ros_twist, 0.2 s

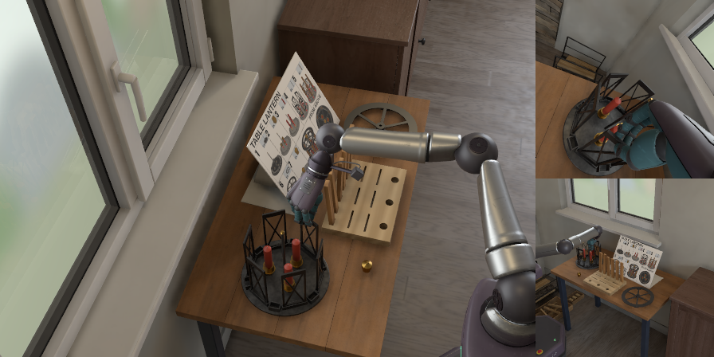R 585 -178 185, 1 -1 -100, 39 92 0, 0, tips 16 38 124, 24 54 126, 6 52 125, -10 43 56, -22 42 51. Base. Camera 315 852 1631, 22 -60 -77, -96 -28 -5

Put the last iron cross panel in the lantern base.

twist: {linear: {x: 0.003, y: -0.011, z: -0.025}, angular: {x: 0.00, y: 0.00, z: 0.00}}
gripper: {position: 0.000}
thumb: {thumb_x: 0.000, thumb_y: 0.000, thumb_z: 0.000}
index: {index_x: 0.000, index_y: 0.000, index_z: 0.000}
middle: {middle_x: -0.003, middle_y: 0.007, middle_z: 0.007}
ring: {ring_x: 0.000, ring_y: 0.000, ring_z: 0.000}
little: {little_x: 0.000, little_y: 0.000, little_z: 0.000}
cmd_vel: {linear: {x: 0.000, y: 0.000}, angular: {z: 0.00}}
